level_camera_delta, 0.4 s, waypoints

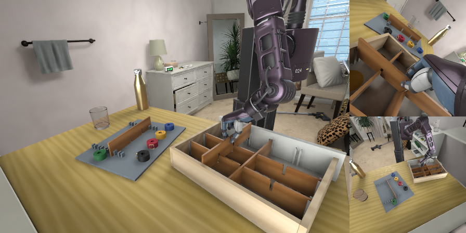R 155 297 488, -9 100 1, -72 -7 69, 0, tips 12 32 104, 14 45 105, 4 44 104, -9 36 47, -18 35 43. Base. Camera 391, -3 39 92, 100 7 0

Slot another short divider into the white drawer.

R501516501500500500500t504530484i503488494m500484490r501499501l501499501 B500500500
